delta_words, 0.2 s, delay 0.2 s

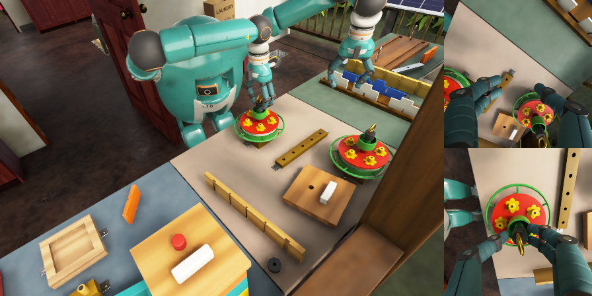R 72 506 712, 0 100 -1, 60 -1 -80, 29, tips 0 -23 145, 12 23 147, -12 23 147. L 346 463 720, -1 100 3, 94 2 -33, 53, tips 0 36 145, 12 -35 147, -12 -35 147. Base. Camera 654, -7 70 71, 99 10 0

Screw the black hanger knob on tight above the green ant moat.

R left 1 near 1 tipnear 1 ccw 50 tipleft 1 close 1t500500500i500500500m500500500 L right 0 open 1t500500500i500500500m500500500 B500500500
